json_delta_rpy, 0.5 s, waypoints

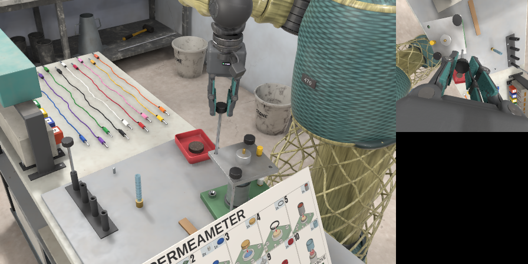R 590 110 338, 1 0 -100, 87 -50 1, 27. Base. Camera 1047 772 840, -41 -69 -59, -87 49 4

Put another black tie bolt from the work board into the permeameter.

{"arm": {"position": {"x": 0.8, "y": -1.7, "z": -89.9}, "rotation": {"roll": 0.1, "pitch": 0.0, "yaw": 0.0}, "grip": 0.19}, "base": {"forward": 0.1, "left": 0.0, "turn_left": 0.0}}
